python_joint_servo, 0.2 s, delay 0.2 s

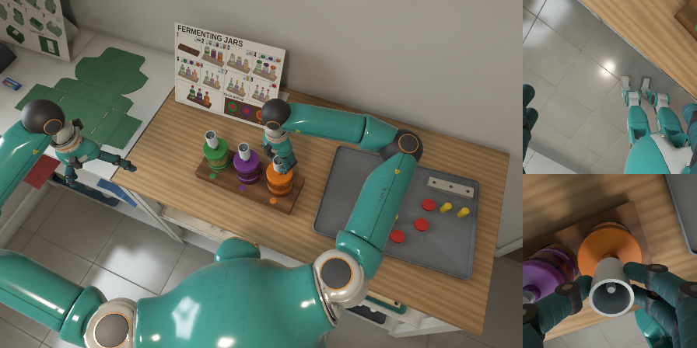R joints 92 66 -63 112 -78 97 33, 408 -183 193, 0 -1 -100, -82 -58 1, 25, tips 0 -22 145, 12 20 146, -12 21 146. L joints 112 80 -69 102 -63 108 -38, 397 272 341, 0 0 -100, 0 -100 0, 126, tips 0 75 145, 12 -74 147, -12 -74 147. Torso joints 482. Base. Camera -80 -97 1088, 46 -3 -89, -19 -98 -7
right.servo_j([1.606, 1.147, -1.100, 1.961, -1.362, 1.695, 0.573])
right.gripper.move(0.025)
right.move_thumb(0.000, -0.022, 0.145)
right.move_index(0.012, 0.020, 0.146)
right.move_middle(-0.012, 0.021, 0.146)
left.servo_j([1.957, 1.398, -1.206, 1.775, -1.097, 1.888, -0.664])
left.gripper.move(0.126)
left.move_thumb(0.000, 0.075, 0.145)
left.move_index(0.012, -0.074, 0.147)
left.move_middle(-0.012, -0.074, 0.147)
torso.move(0.482)
base.move(0.000, 0.000, 0.000)

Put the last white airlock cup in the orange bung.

right.servo_j([1.604, 1.147, -1.101, 1.962, -1.364, 1.694, 0.573])
right.gripper.move(0.031)
right.move_thumb(0.000, -0.026, 0.145)
right.move_index(0.012, 0.023, 0.146)
right.move_middle(-0.012, 0.024, 0.146)
